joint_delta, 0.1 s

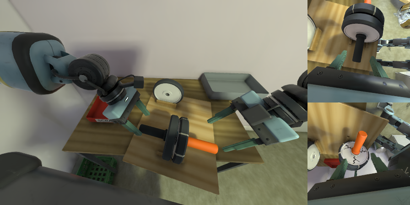R joints 125 60 -77 127 -63 72 -48, 395 -142 886, -14 54 -83, -92 -38 -10, 70. L joints 151 49 -113 129 -65 48 -27, 405 92 852, -5 -53 -85, -100 10 0, 71. Torso joints 264. Base. Head 12 49. Camera 233 16 1161, 65 13 -75, 20 -98 0

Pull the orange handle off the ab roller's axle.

R484544494538480441567500 L503500502500503503500500 T498 B500500500 E499500
